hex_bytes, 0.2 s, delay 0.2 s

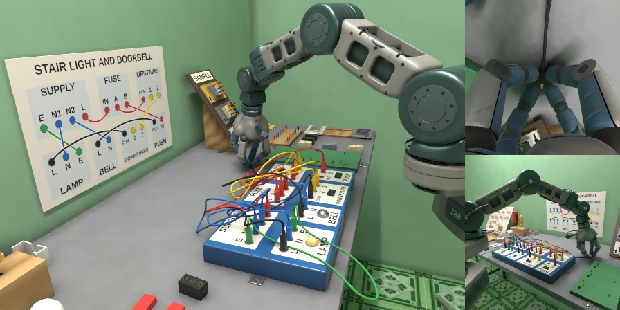R 35 370 1010, -7 97 23, -88 -17 45, 20, tips 0 -20 158, 20 0 157, 0 19 157, -20 0 158. Base. Camera 396, -2 33 94, 100 5 0

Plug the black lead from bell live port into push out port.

80A801801800800800EF080084C8007C08007FF8007BF7FE8448007FE800800800
